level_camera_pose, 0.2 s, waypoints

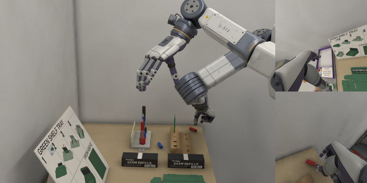R 307 657 1767, -24 90 37, 81 -3 59, 15, tips 15 25 124, 16 68 125, 6 43 75, -10 40 66, -22 39 59. L 60 267 1033, 0 100 0, 92 0 40, 96, tips 15 12 123, 21 -106 124, 4 -106 125, -13 -107 122, -28 -104 102. Base. Camera 718, 0 27 96, 100 0 0
R577664692476590537581497559015t500500500i500500500m500500500r500500500l500500500 L515567508500600500592500540096t500500500i500500500m500500500r500500500l500500500 B500500500

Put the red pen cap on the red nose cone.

R577665692476590536580498559016
